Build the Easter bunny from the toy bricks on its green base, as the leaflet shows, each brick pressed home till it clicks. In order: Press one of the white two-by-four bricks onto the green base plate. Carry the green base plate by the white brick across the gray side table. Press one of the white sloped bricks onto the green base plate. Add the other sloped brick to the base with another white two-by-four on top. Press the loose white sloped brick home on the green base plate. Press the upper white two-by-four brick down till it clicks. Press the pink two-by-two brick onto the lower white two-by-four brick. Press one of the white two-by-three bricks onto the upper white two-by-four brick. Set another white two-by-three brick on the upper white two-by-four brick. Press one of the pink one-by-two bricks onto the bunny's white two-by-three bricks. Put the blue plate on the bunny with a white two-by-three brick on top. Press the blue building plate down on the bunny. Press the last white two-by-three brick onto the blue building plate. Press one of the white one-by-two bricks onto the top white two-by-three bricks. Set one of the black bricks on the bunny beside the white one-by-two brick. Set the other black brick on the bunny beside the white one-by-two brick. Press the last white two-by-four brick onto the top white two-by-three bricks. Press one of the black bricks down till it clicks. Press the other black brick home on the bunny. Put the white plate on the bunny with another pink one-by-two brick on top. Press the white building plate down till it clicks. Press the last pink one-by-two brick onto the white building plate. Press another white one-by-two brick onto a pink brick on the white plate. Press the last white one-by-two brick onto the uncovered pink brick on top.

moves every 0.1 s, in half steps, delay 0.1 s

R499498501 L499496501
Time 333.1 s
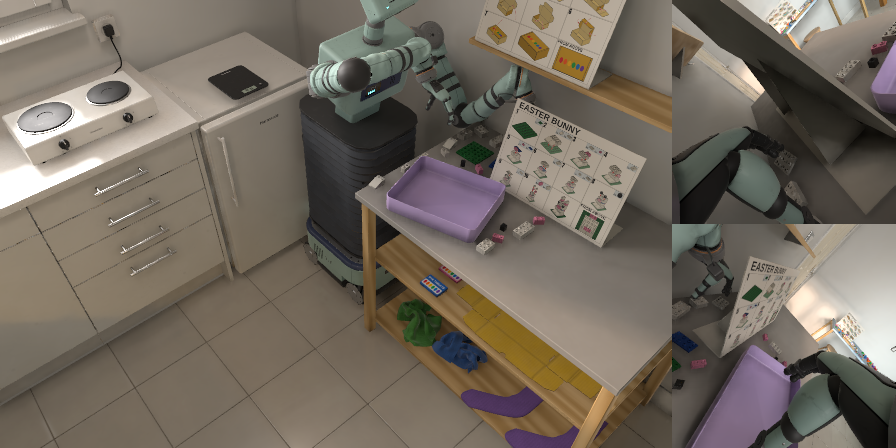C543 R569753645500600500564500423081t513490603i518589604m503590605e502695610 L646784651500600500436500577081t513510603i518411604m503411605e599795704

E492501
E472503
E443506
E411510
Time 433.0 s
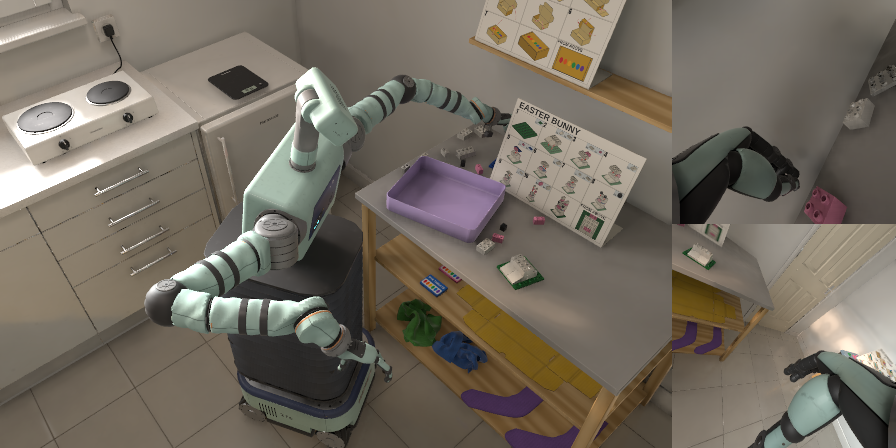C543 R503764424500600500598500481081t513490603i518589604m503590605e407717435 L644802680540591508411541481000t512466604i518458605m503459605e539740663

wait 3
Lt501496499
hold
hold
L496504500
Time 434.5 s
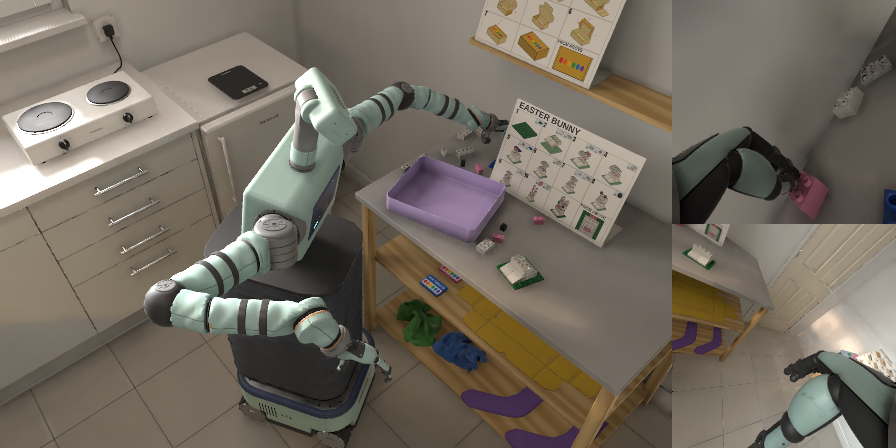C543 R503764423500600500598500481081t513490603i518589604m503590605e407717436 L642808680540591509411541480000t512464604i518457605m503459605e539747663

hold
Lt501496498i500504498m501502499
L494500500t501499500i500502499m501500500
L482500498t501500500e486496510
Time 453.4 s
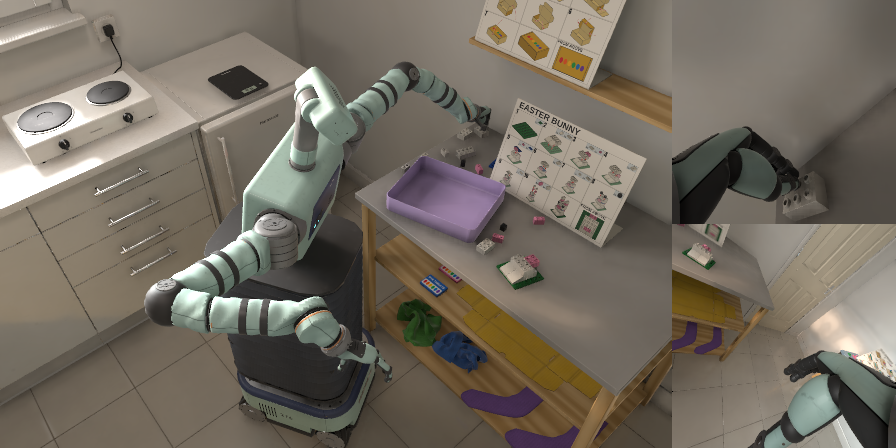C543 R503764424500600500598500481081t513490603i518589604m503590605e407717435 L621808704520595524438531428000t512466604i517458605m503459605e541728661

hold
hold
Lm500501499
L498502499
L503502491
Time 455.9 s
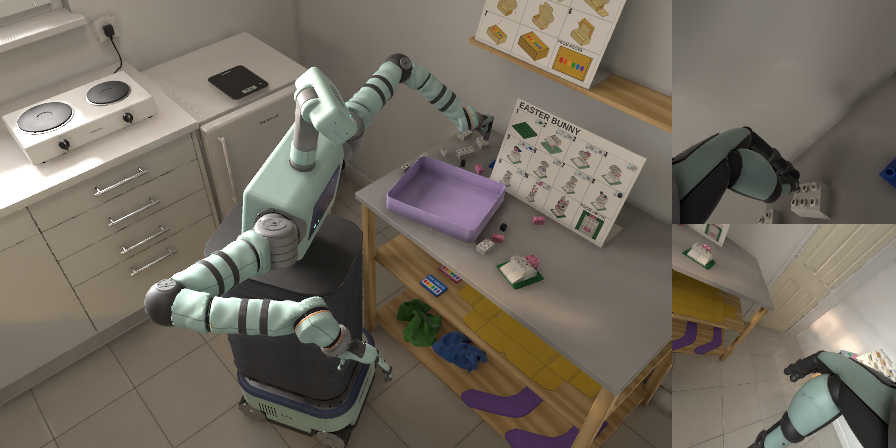C543 R503764424500600500598500481081t513490603i518589604m503590605e407717435 L618802683520595524438531428000t511466604i518460605m503459605e536722663

L497496503492510505500t500511501i502485503m500490501
L497494509486522516500t500524501i503472502m499475502
L496494516478536526500t500526500i501472500m500475500
L496492518478544526500i499481498m501483499
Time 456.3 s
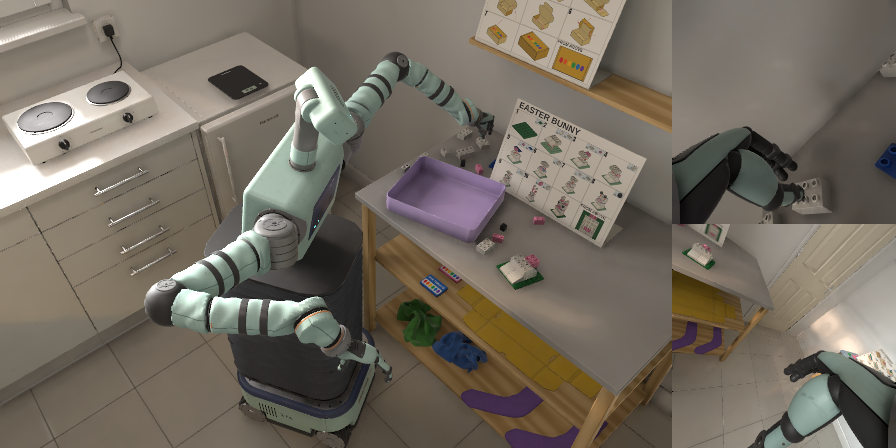C543 R503764424500600500598500481081t513490603i518589604m503590605e407717435 L618802684512598514427518434027t512481605i520442608m503443607e534721664

L497488514484546520500t501509499i498489498m501489499
L497490514488548515500
L497500514495546509500t501501500i499499499
L498510512499538502500
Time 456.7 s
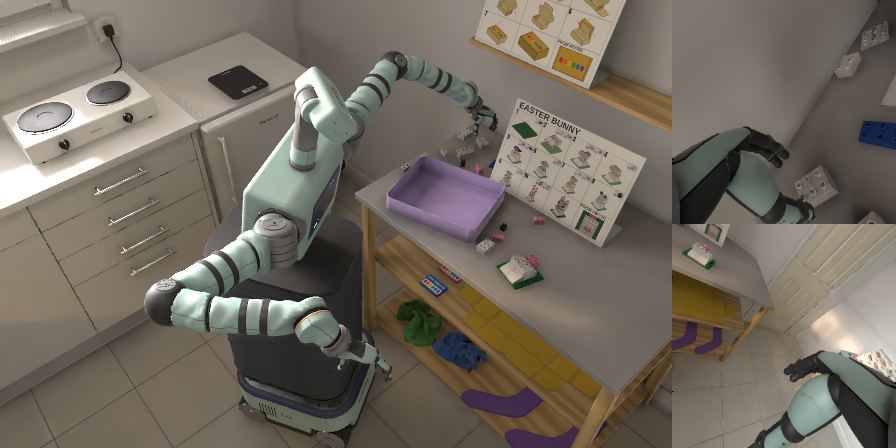C543 R503764424500600500598500481081t513490603i518589604m503590605e407717435 L617801688500600500407500463055t512494604i518427606m504428606e532721665

L497516508500524500500
L497514503500510500500
L496508499
hold
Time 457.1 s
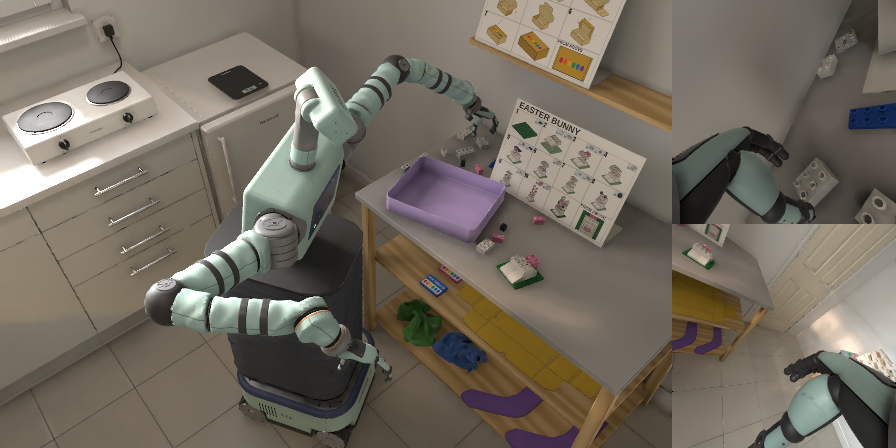C543 R503764424500600500598500481081t513490603i518589604m503590605e407717435 L617805689500600501403500477054t513494605i518428605m504427606e534724665

hold
hold
L498502499t500495500i500506500m500505500
L498510499498502499500
L498522499t500495500i500505500m500505500
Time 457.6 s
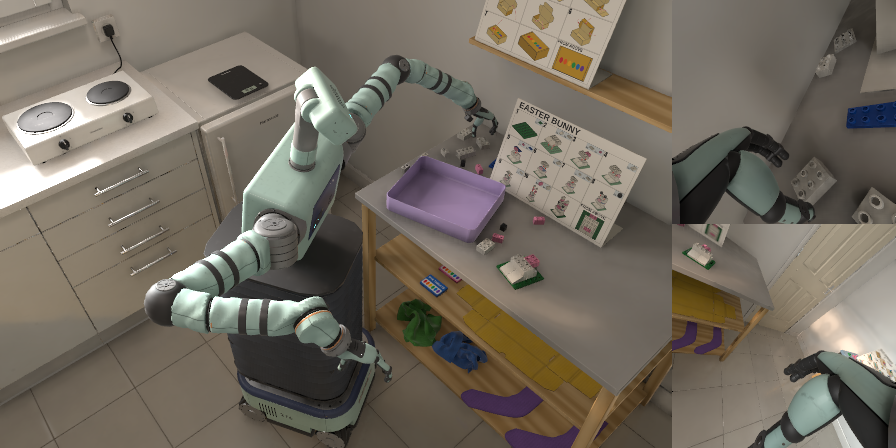C543 R503764424500600500598500481081t513490603i518589604m503590605e407717435 L617805689500600501403500477052t513493605i518429605m504428606e534725665

L497528501t500496500i500505500m500506500
L498522499t500496500i500505500m500506499
L498514499t500496500i500505500m500506500
L498506499501502498500t500496500i500505500m500505500
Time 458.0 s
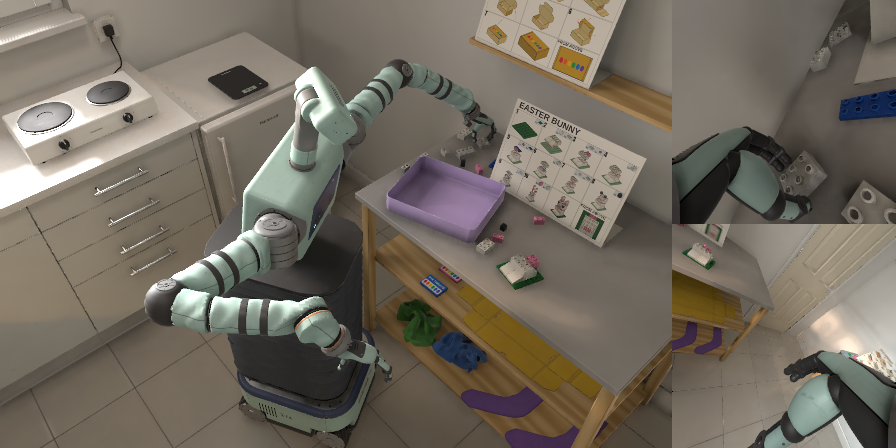C543 R503764424500600500598500481081t513490603i518589604m503590605e407717435 L617811689500600500402500478039t513488605i518436605m504436605e536728664

L498498499t500496500i500504500m500505500
Lt500496500i500504500m500506500
Lt500495500i500505500m500505500
Lt499500500m500500499
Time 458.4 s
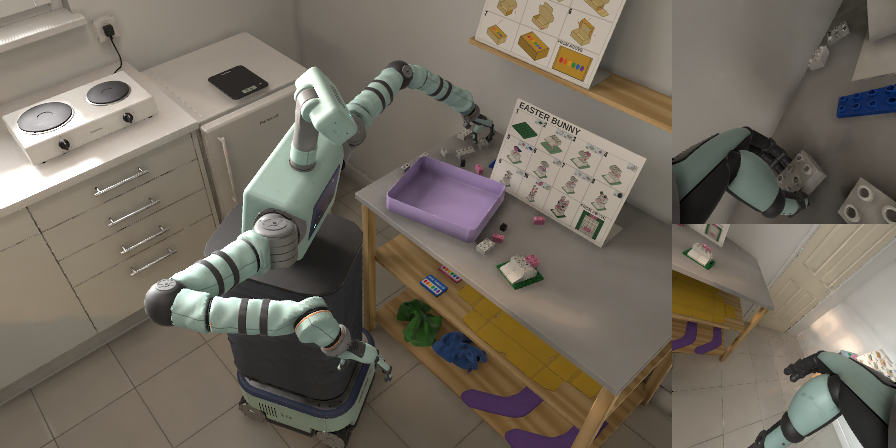C543 R503764424500600500598500481081t513490603i518589604m503590605e407717435 L617812689500600500402500479030t513484605i518441605m504442606e536729664

Lt500495499i500501499m500501499
L498494499t501490498i500503499m500503499
L498484499t501487497i500505498m500504499
L496470494
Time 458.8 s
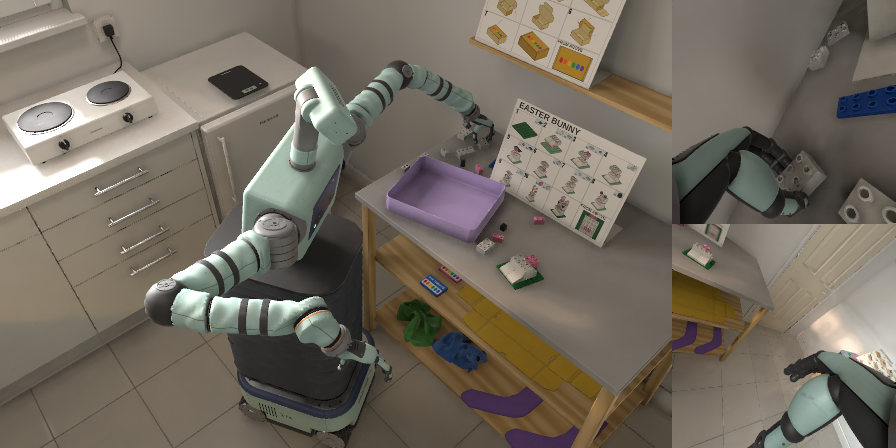C543 R503764424500600500598500481081t513490603i518589604m503590605e407717435 L617812689501600500402500479029t513483605i518442605m504443605e536729664

L489456472t501489498i499507498m500506498
L481446448499500502500
L470448419
L463452397
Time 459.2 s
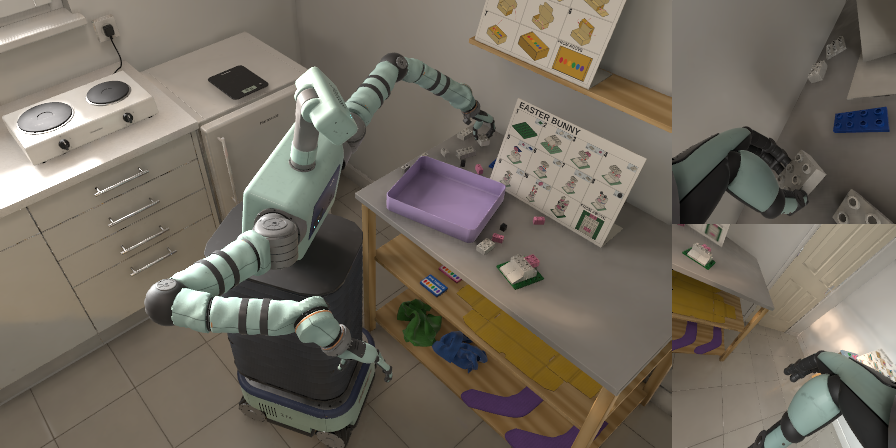C543 R503764424500600500598500481081t513490603i518589604m503590605e407717435 L615804683500600500402500479027t513482604i517443605m503443605e531721666

L462454388500500500500
L464456384
L464458384500502500500
L468462384499506502500
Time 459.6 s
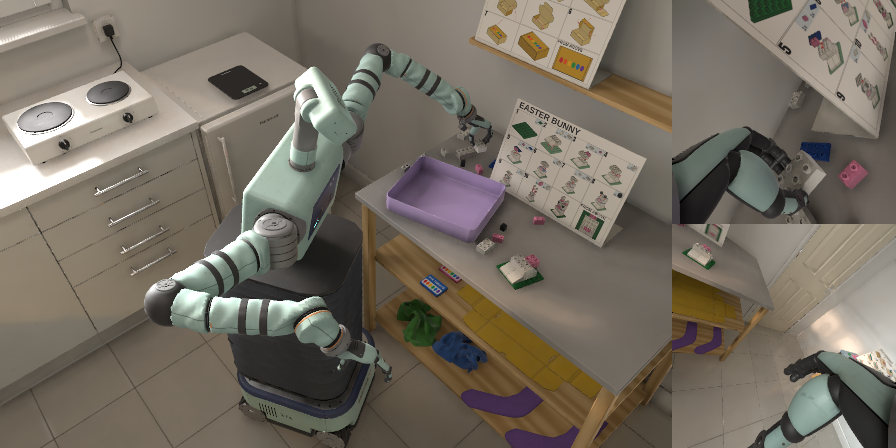C543 R503764424500600500598500481081t513490603i518589604m503590605e407717435 L607794659501600501402501479027t513483604i517443605m503443605e520716670

L482472380497516501500
L496482379499526502500
L507494377499536502500
L518500377497542501500
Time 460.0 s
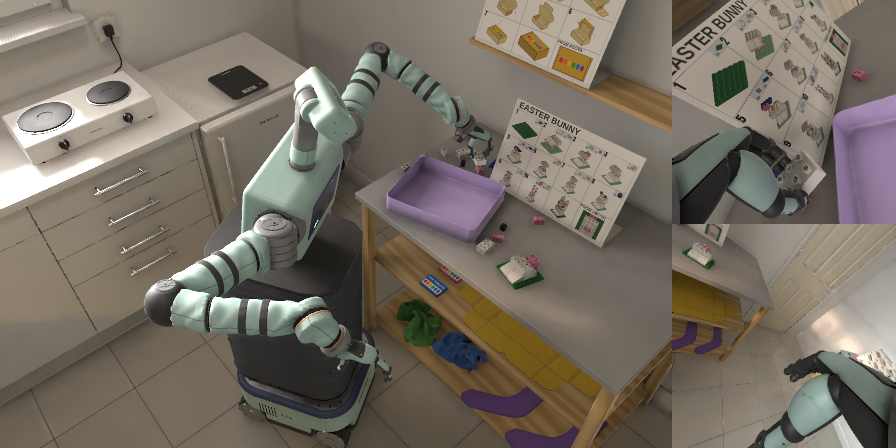C543 R503764424500600500598500481081t513490603i518589604m503590605e407717435 L602788633501600501400501490027t513483604i517443605m503443605e522716669

L522502378497546501500
L522502378498546499500t499489498m500505499
L520500377498546499500e573506452
L522500378500546500500
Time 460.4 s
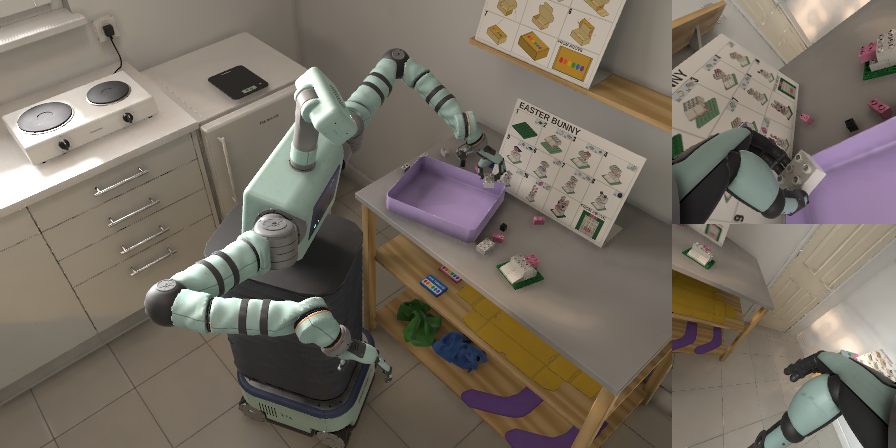C543 R503764424500600500598500481081t513490603i518589604m503590605e407717435 L607789605500600500403500524027t513483604i517443605m503443605e536718662

L522500378500546500500
L522502378498546499500
L522500378496546499500
L522500378498546499500
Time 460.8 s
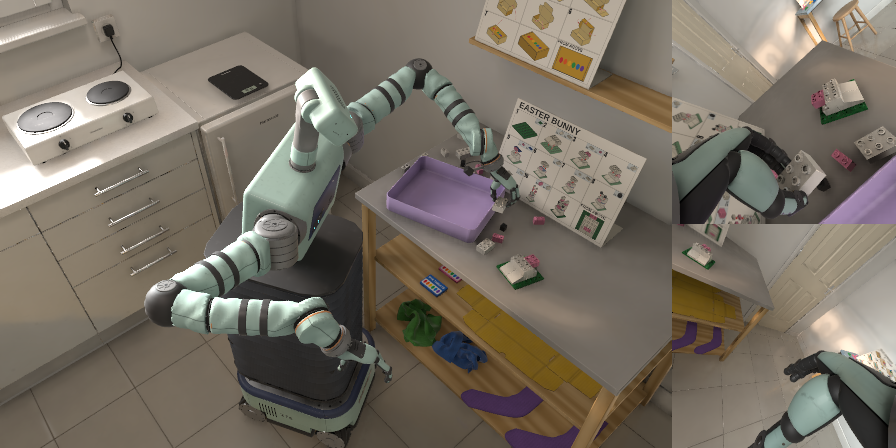C543 R503764423500600500598500481081t513490603i518589604m503590605e407717436 L611790578500600501417499556027t512483604i517443605m503443606e552720648

L523502379498546499500
L523502379498544499500
L523502380499544497500
L520506388497542497500
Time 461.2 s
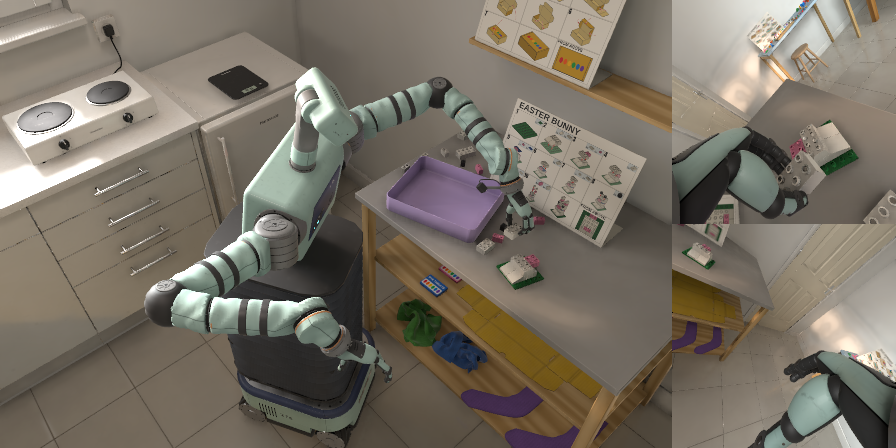C543 R503764423500600500598500481081t513490603i518589604m503590605e407717436 L616791550499600501442499581027t512483604i517443605m503443606e564726628

L514516416496532499500
L509526446498520499500
L505526474498510499500
L502520494
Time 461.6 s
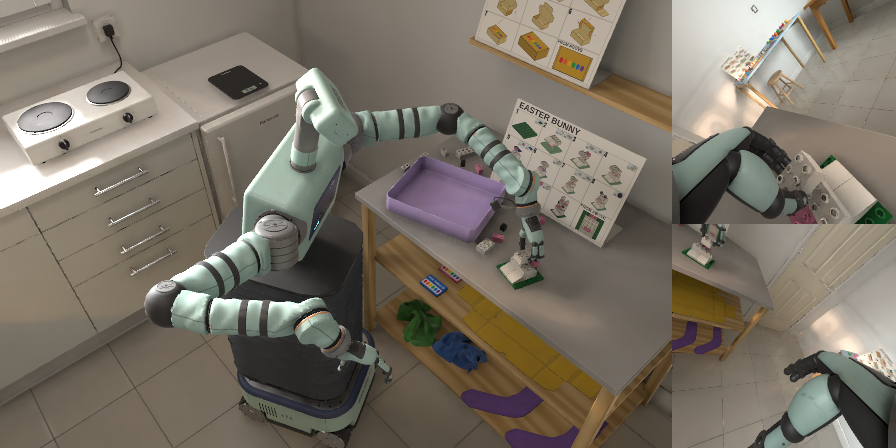C543 R503764423500600500598500481081t513490603i518589604m503590605e407717436 L619795530499600500464500593027t512483604i517443605m503443606e570736611

L499510504
hold
hold
hold
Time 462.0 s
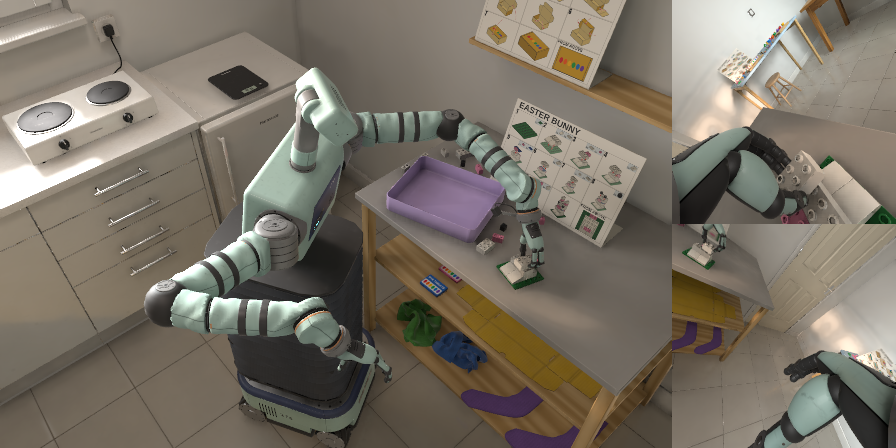C543 R503764423500600500598500481081t513490603i518589604m503590605e407717436 L619798529500600499465501594027t512483604i517443605m503443606e570738609

hold
hold
L500496504
hold
L499498504
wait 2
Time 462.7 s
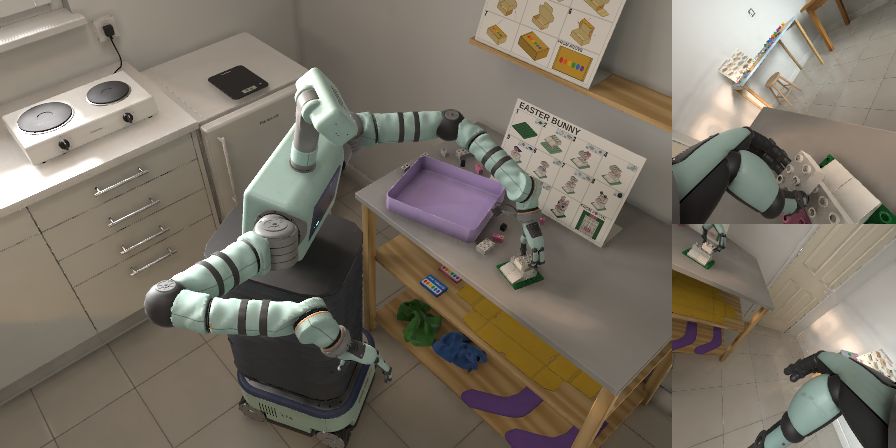C543 R503764423500600500598500481081t513490603i518589604m503590605e407717436 L619798530500600499465501594027t512483604i517443605m503443606e570739609

L497502503501500496500e498494499
L494506504501500492500
L495506502
L497508503501500498500
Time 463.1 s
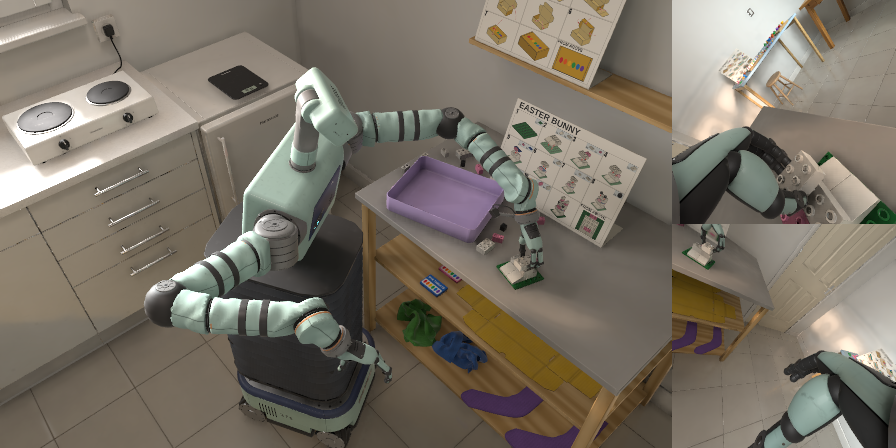C543 R503764423500600500598500481081t513490603i518589604m503590605e407717436 L619799530503600500465502594027t512483604i517443605m503443606e570737610

L497504501
hold
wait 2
L497496501
L497494501500498500500
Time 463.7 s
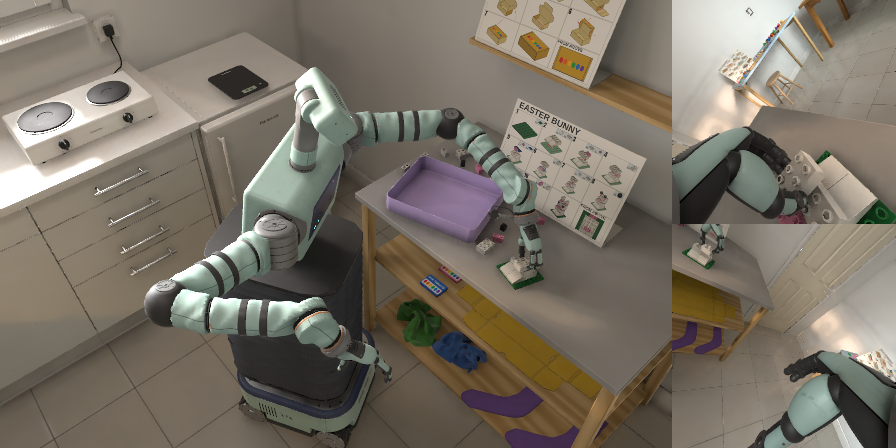C543 R503764423500600500598500481081t513490603i518589604m503590605e407717436 L619800530504600500465501594027t512483604i517443605m503443606e570738610

L499496502
hold
L497498501
L497500501
hold
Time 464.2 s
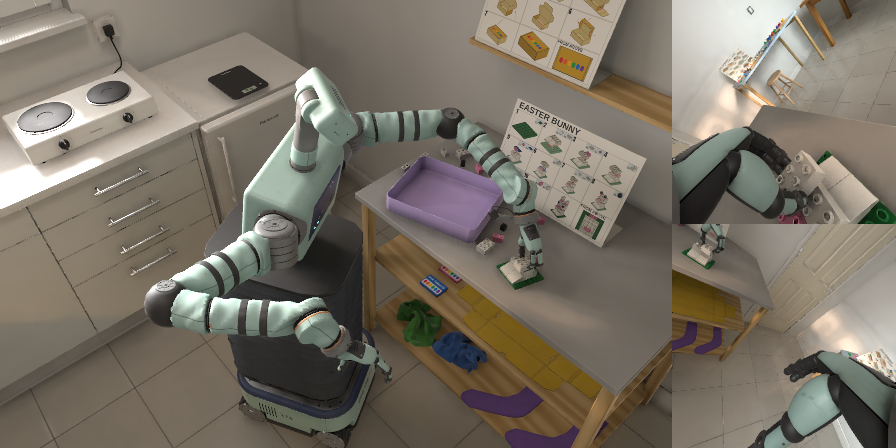C543 R503764423500600500598500481081t513490603i518589604m503590605e407717436 L619800530504600500465501593027t512483604i517443605m503443606e570738610

L499498502
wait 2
L499504502t502480495i500511498m500508497
L499510502t503469490i500518495m501512495
L499514502t504466487i500519493m501513494
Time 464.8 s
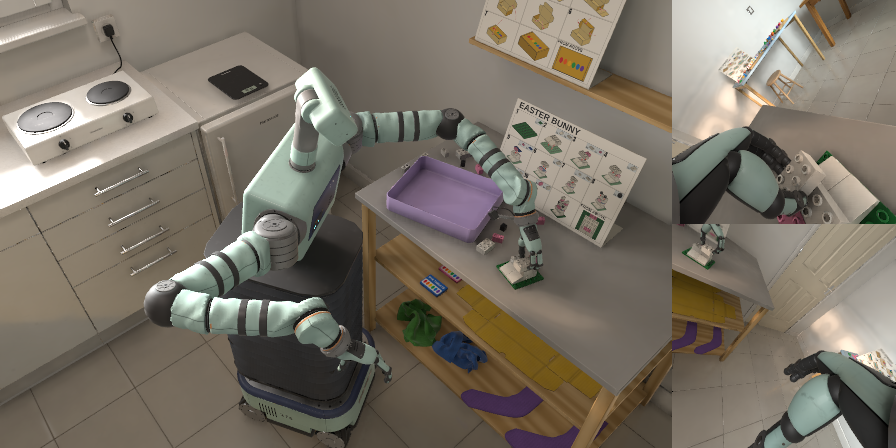C543 R503764423500600500598500481081t513490603i518589604m503590605e407717436 L619801530504600500465501594027t512483604i517444605m503444605e570738610

L499518502t504466487i499520493
L499516502
L499512504500500500500
L499504504
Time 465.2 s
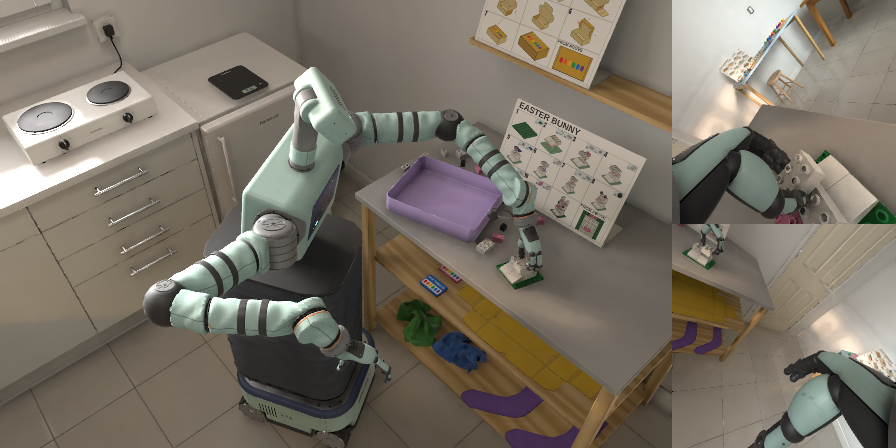C543 R502764423500600500598500481081t513490603i518589604m503590605e407717435 L619802530504600500464502593026t512482604i516444605m504444605e570739609

L499498502
L499496502
hold
hold
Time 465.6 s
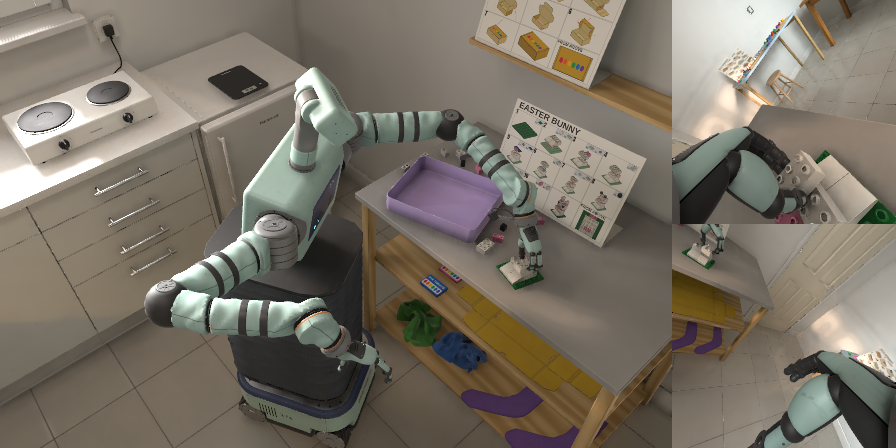C543 R503764423500600500598500481081t513490603i518589604m503590605e407717435 L619801529504600500465501593026t512482604i516444605m504444605e570739610

Lt503474492i501516495m500510497
Lt501491498i501506499m500504499
Lt500501500i499500500m500500499
Lt500501500i499499500m500499500
L499486504t500501500i499498500m500498500
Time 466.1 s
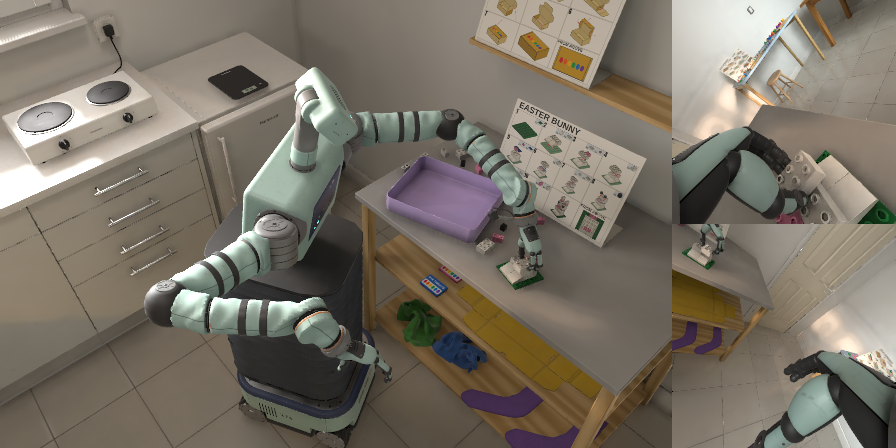C543 R503764423500600500598500481081t513490603i518589604m503590605e407717436 L619801530504600500464501593028t512483604i517443606m503443605e570738610

L497474509500496500500t500501500i500498500m500498500
L490464526500488500500t500504500i500495500m500495500
L483464551500476500500t500508500i501490500m500489500
L475472580500462500500t501512500i501485500m500485500e480442565
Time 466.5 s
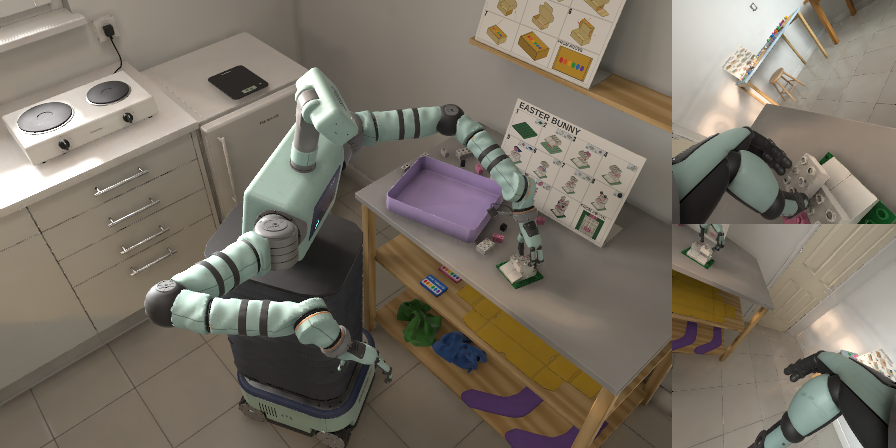C543 R503764423500600500598500481081t513490603i518589604m503590605e407717436 L618797532504600500460501592033t512486605i516440606m503440605e569734613

L468484603499450502500t501514500i501483500m500483500e469442578
L466492615499446504500
L465496617499444504500
L465496617501442503500
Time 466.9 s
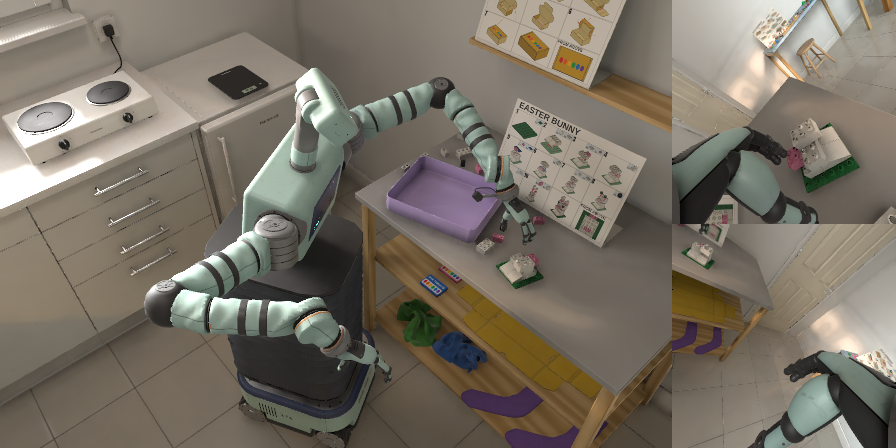C543 R503764423500600500598500481081t513490603i518589604m503590605e407717436 L613793553503600501431502572066t513500605i517421606m503421606e563723631

L465496619501442503500
L465496619499444502500i501500500
L465496617499444502500
L465496617501442503500
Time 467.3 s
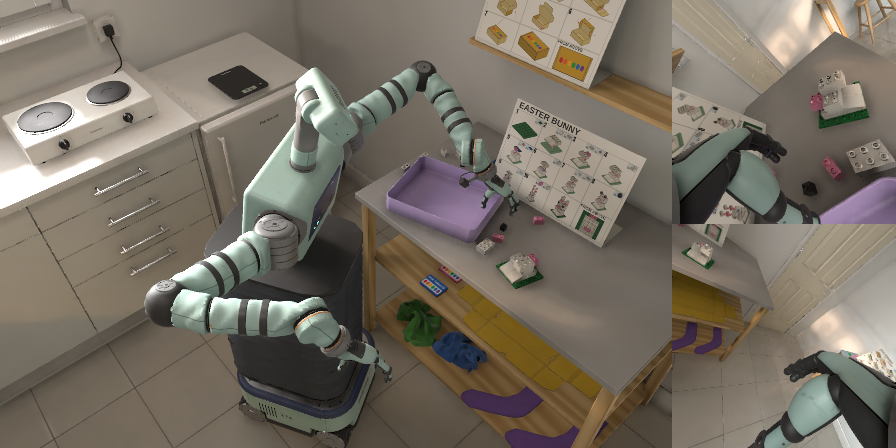C543 R503764423500600500598500481081t513490603i518589604m503590605e407717436 L606792580502600500407502536070t513502605i517420606m503420605e551720649

L466496620501442503500
L468498620501446503500
L475498621501450503500
L485502620501460503500
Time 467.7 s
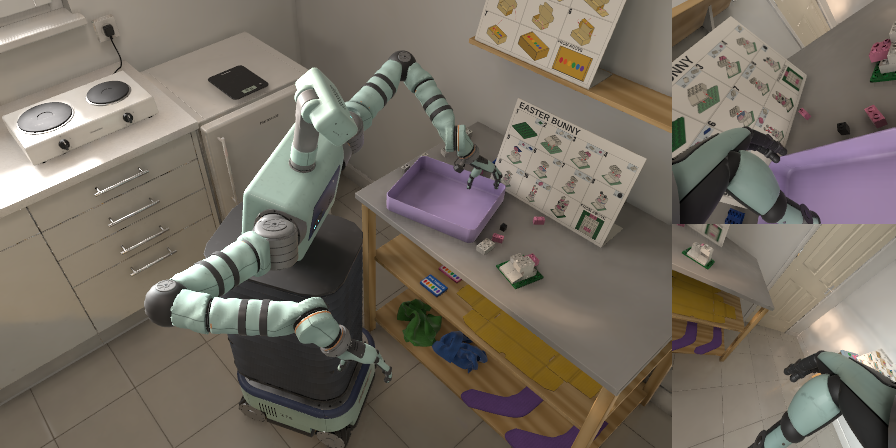C543 R503764424500600500598500481081t513490603i518589604m503590605e407717436 L599792606501600500400501494070t513502605i518420606m503420605e537718661

L494506621502468501500
L499506623502474501500
L504506623502480501500
L506508622502482501500
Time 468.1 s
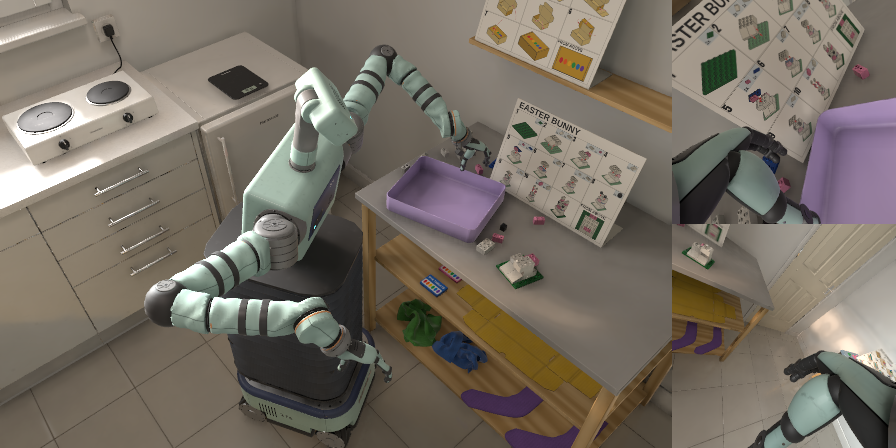C543 R503764424500600500598500481081t513490603i518589604m503590605e407717435 L598794633500600500405500468070t513502605i518420606m503420605e524717668

L506508622502482501500
L506508622501480498500
L505508619501480498500e492506505
L505506619503482499500
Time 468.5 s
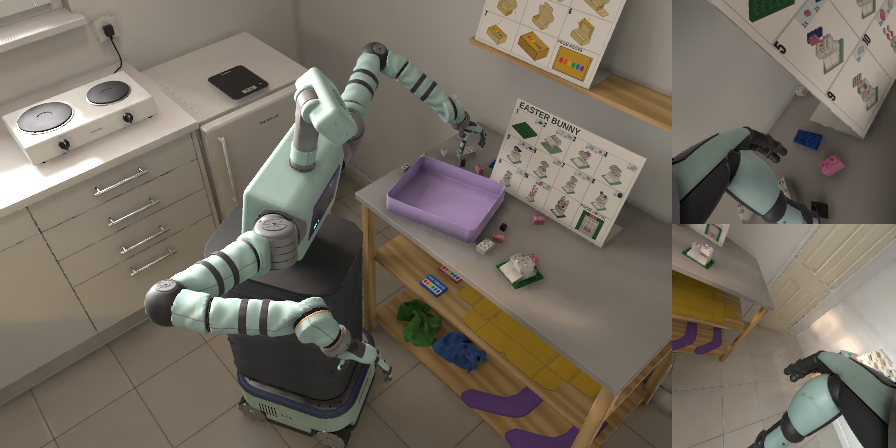C543 R503764424500600500598500481081t513490603i518589604m503590605e407717435 L601796660500600499411499455070t513502605i518420606m503420605e518716670

L505506619503482499500
L505510619500480500500
L507512613500482500500
L505516591503486499500
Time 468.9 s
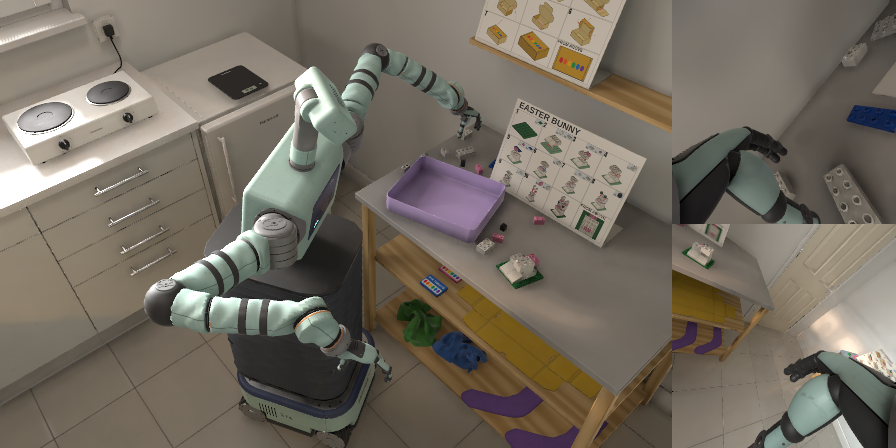C543 R503764424500600500598500481081t513490603i518589604m503590605e407717435 L603799687499600499418499442070t513502605i518420606m503420605e520717670

L504520565503488499500
L502520535
L500516511
L499508502
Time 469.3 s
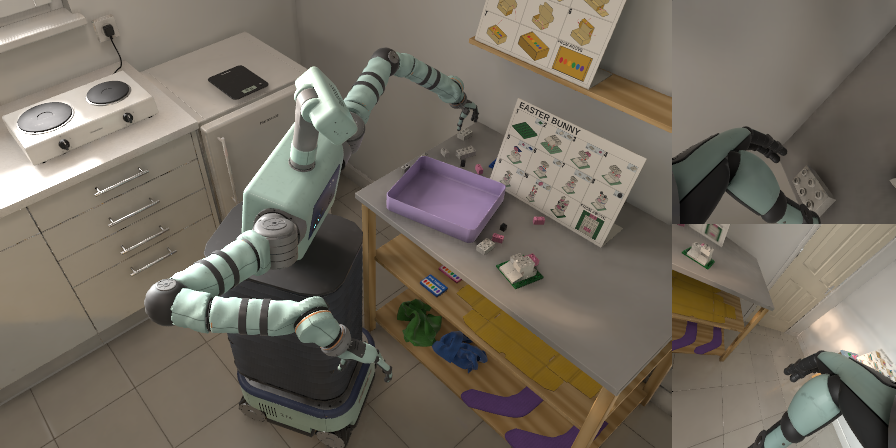C543 R503764424500600500598500481081t513490603i518589604m503590605e407717435 L604803702500600499424500436070t513502605i518420606m503420605e526720668

hold
hold
hold
hold
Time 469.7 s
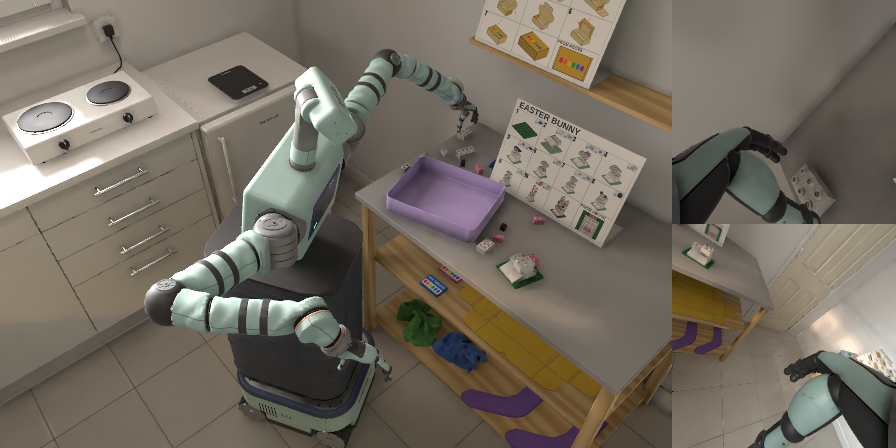C543 R503764424500600500598500481081t513490603i518589604m503590605e407717435 L604805702500600500423500436070t513502605i518420606m503420605e527720668

L497498497
L498498495
hold
hold
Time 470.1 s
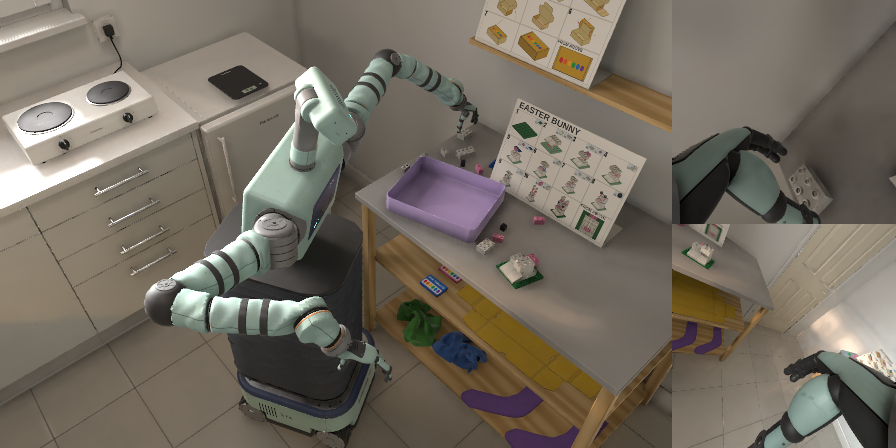C543 R503764424500600500598500481081t513490603i518589604m503590605e407717435 L604805702500600500423500436070t513502605i518420606m503420605e527720668

hold
L496502499t500495500i500503500m500505500
L494508500
L494518500i500503500m500505500
L496528499t500496500i500503500m500505500
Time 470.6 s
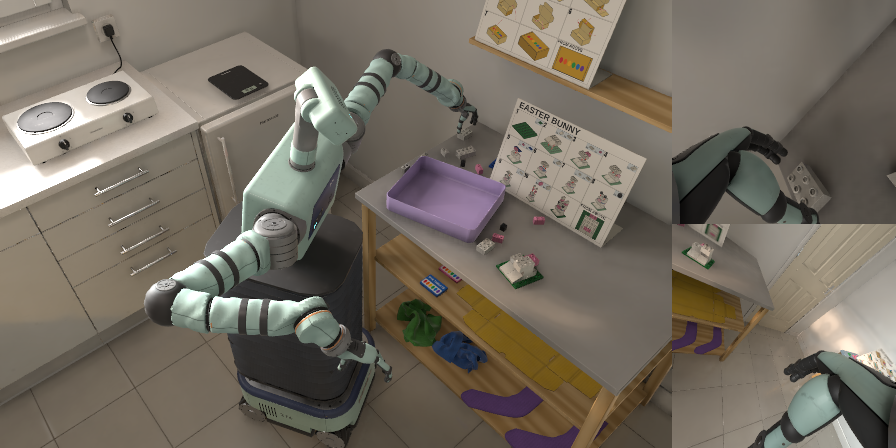C543 R503764424500600500598500481081t513490603i518589604m503590605e407717435 L604806702500600500423500436064t513499605i518422606m503423605e528721668

L498524499t500496500i500503500m500505500
L498514499t500496500i500503500m500505500
L496506499t500496500i500503500m500505500
Lt500496500i500503500m500505500
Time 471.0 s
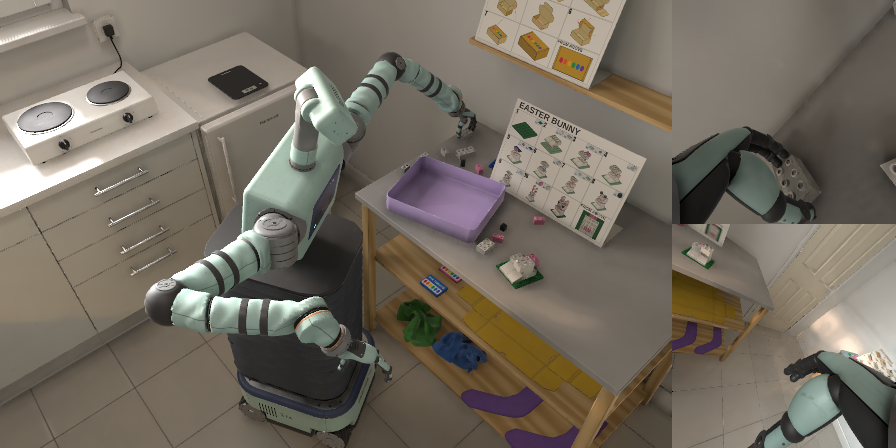C543 R503764424500600500598500481081t513490603i518589604m503590605e407717435 L604812702500600500423500436055t513494605i518426606m503429605e531723667

Lt500496500i500503500m500505500
Lt500496500i500503500m500505500
Lt499501500i500504500m500501500
hold
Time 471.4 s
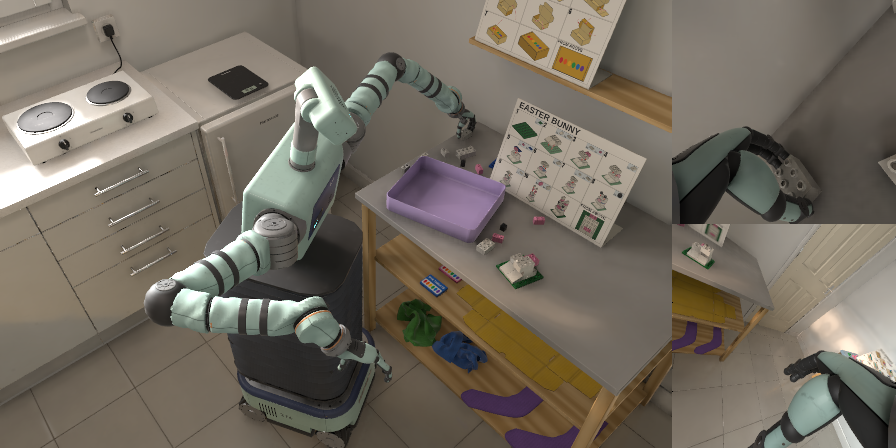C543 R503764424500600500598500481081t513490603i518589604m503590605e407717435 L603812702500600500423500436047t513491605i518429606m503434606e531723667

Li500504500
Li500505500
Li500506500
Li500501500
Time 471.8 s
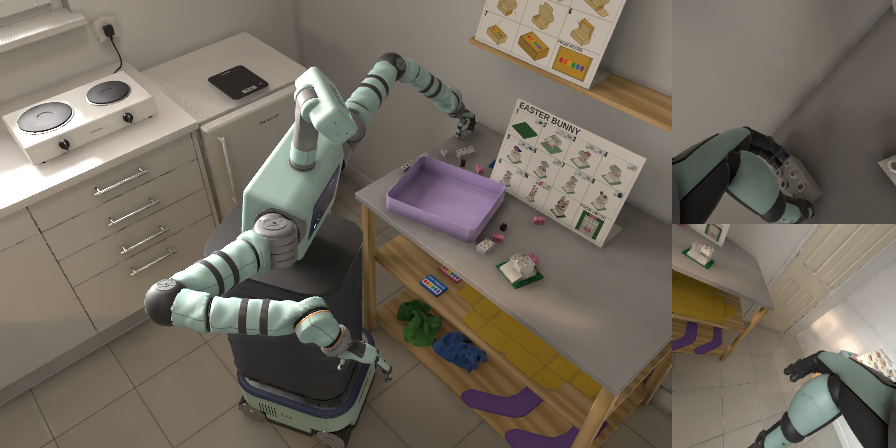C543 R503764424500600500598500481081t513490603i518589604m503590605e407717435 L603812702500600500423500436047t513493605i518434606m503434606e531723667

Lt501494499i500502499m500502499
Lt501489499i500505499m500503499
Lt501488499i500507499m500504499
Li499508499
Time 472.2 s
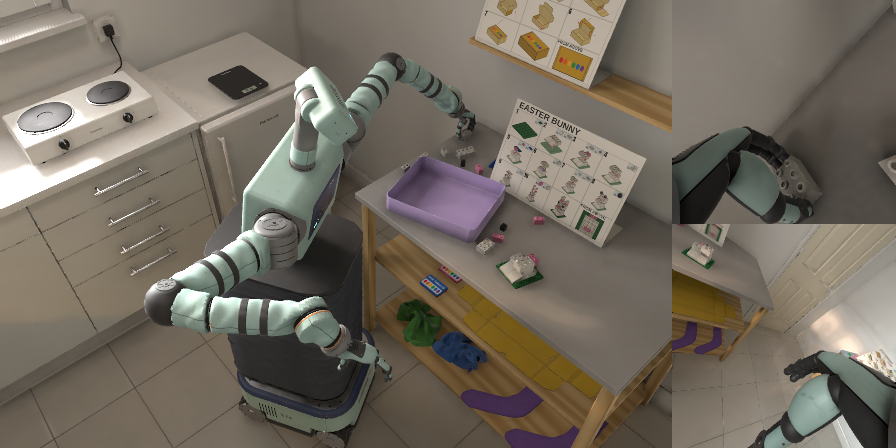C543 R503764424500600500598500481081t513490603i518589604m503590605e407717435 L603812702500600500423500436044t513491604i518435605m503435605e531723667

Lt500488499i499509498m500505499
L498494499i499509499
L498484499i500508499
L498472493
L497460469500504500500
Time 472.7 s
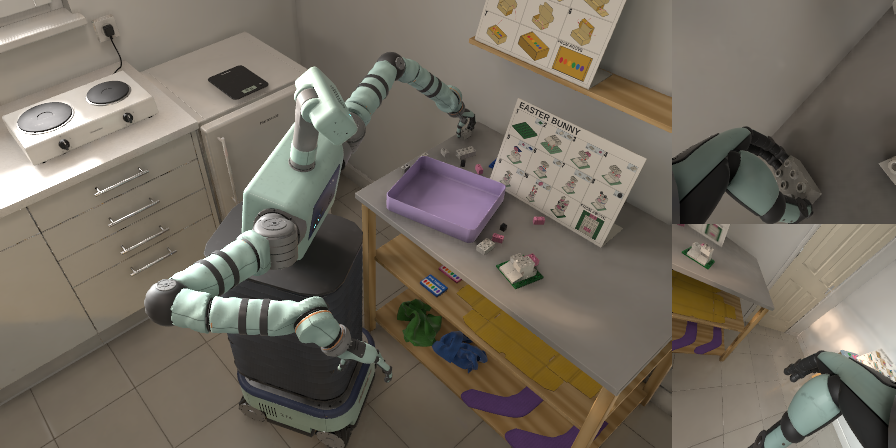C543 R503764424500600500598500481081t513490603i518589604m503590605e407717435 L603811702500600500423500436043t512491604i517436605m503435605e530722667

L495452443500508500500
L493460414500512500500
L494470389500514500500
L494474378500516500500
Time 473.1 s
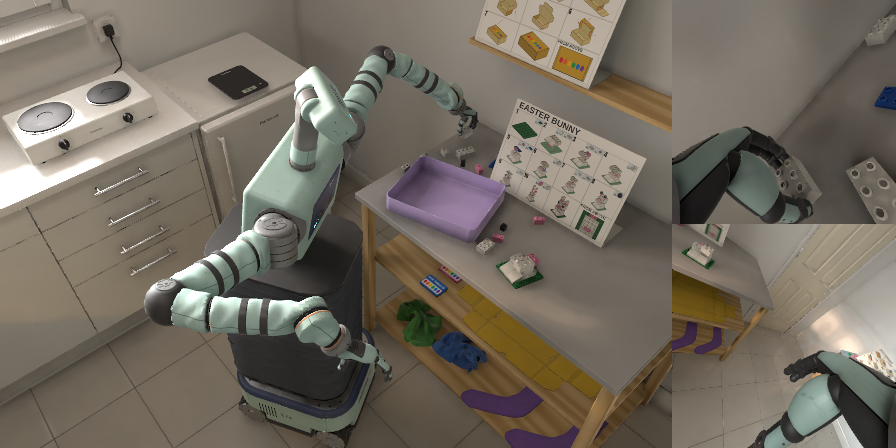C543 R503764424500600500598500481081t513490603i518589604m503590605e407717435 L602803690500600501420500440043t512491604i518436605m503435605e522718669

L493476376498518499500
L493476376497516501500
L493476376499516502500
L493476374497518501500
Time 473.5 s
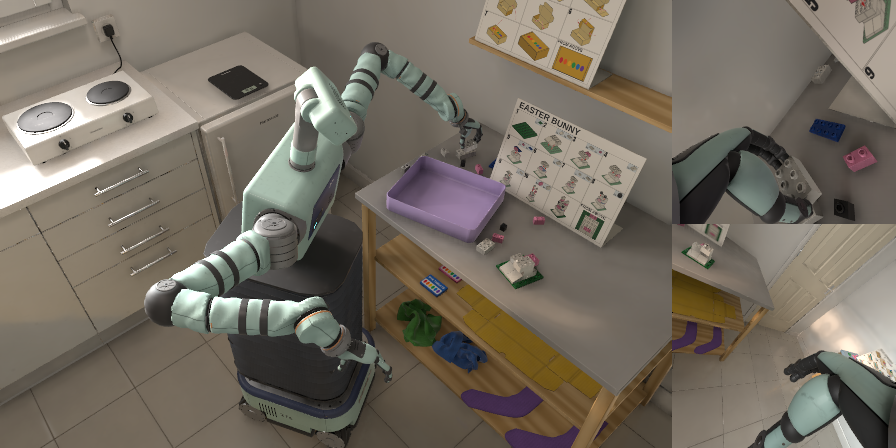C543 R503764424500600500598500481081t513490603i518589604m503590605e407717435 L601798663501600501413501450043t512491604i518436605m503435605e519716670

L493476374497518501500
L493478374499516502500
L493478374499516502500
L493478376497516501500
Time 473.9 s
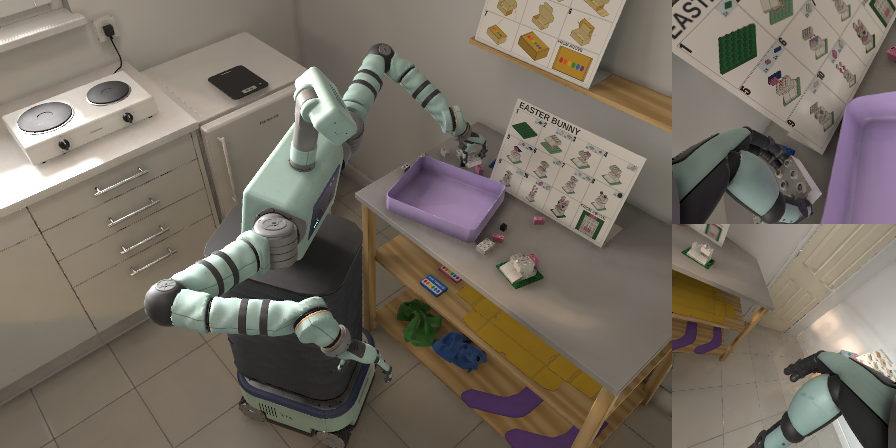C543 R503764424500600500598500481081t513490603i518589604m503590605e407717435 L599793635500600501408501462043t512491604i518436605m503435605e524716668

L492478378498514499500
L492482378500510500500e574504455
L492484378e585500438
L492486382e580498434
